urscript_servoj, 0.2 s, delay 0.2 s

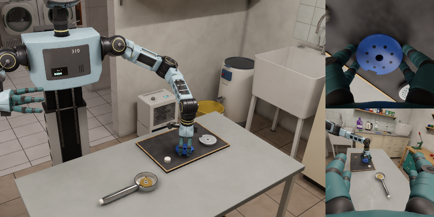R joints 11 52 6 116 130 -66 26, 435 -171 401, 20 98 -7, 97 -18 18, 112, tips 19 -66 131, 19 66 131, -19 66 131, -19 -66 131. L joints 23 63 -35 88 66 -80 -20, 442 429 27, 0 -1 -100, -84 55 0, 77, tips 19 46 131, 19 -48 132, -19 -47 132, -19 46 132. Torso joints 761. Base. Camera 1518 -270 932, -77 41 -48, 45 89 3
servoj([0.1930, 0.9134, 0.1095, 2.0310, 2.2725, -1.1518, 0.4579]) # right
rq_move(0) # right
set_thumb([0.019, -0.066, 0.131]) # right
set_index([0.019, 0.066, 0.131]) # right
set_middle([-0.019, 0.066, 0.131]) # right
set_ring([-0.019, -0.066, 0.131]) # right
servoj([0.3951, 1.1075, -0.6110, 1.5386, 1.1493, -1.3945, -0.3483]) # left
rq_move(78) # left
set_thumb([0.019, 0.046, 0.131]) # left
set_index([0.019, -0.048, 0.132]) # left
set_middle([-0.019, -0.047, 0.132]) # left
set_ring([-0.019, 0.046, 0.132]) # left
set_torso([0.761])
set_base([0.000, 0.000, 0.0000])

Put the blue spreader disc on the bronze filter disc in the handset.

servoj([0.3982, 1.1239, -0.6018, 1.5620, 1.1606, -1.4116, -0.3384]) # left
rq_move(119) # left
set_thumb([0.019, 0.038, 0.131]) # left
set_index([0.019, -0.036, 0.131]) # left
set_middle([-0.019, -0.036, 0.131]) # left
set_ring([-0.019, 0.035, 0.131]) # left
set_base([0.000, 0.000, 0.0002])
